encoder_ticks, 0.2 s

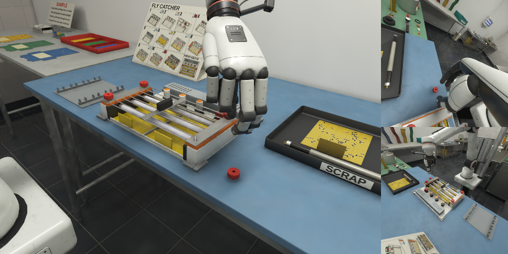R joints 14 15 98 -64 102 91, 502 -241 126, 0 2 -100, -61 -79 -1, 40, tips 21 36 176, 34 97 178, 8 98 177, -14 57 94, -31 56 84. Torso joints 416. Base. Camera 77 -470 380, 66 55 -50, 65 -76 1
2207,2221,3168,1316,3206,3079,40,21,36,176,34,97,178,8,98,177,-14,57,94,-31,56,84,416,0,0,2048

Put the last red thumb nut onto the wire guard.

2225,2135,3305,1325,3008,3035,41,20,35,176,33,98,178,8,97,177,-14,57,94,-30,55,84,416,0,0,2048
